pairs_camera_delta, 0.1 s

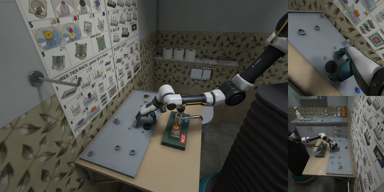R 16 155 844, 3 84 55, -100 -2 9, 62, tips 15 8 124, 24 86 126, 7 85 126, -10 41 66, -21 39 60. Base. Camera 638, -3 -84 -55

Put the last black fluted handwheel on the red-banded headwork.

position x=+2 y=+0 z=+0 grip=+1 thumb thumb_x=+0 thumb_y=+0 thumb_z=+0 index index_x=+0 index_y=+0 index_z=+0 middle middle_x=+0 middle_y=+0 middle_z=+0 little little_x=+0 little_y=+0 little_z=+0 | base forward=+0 left=+0 turn_left=+0.0
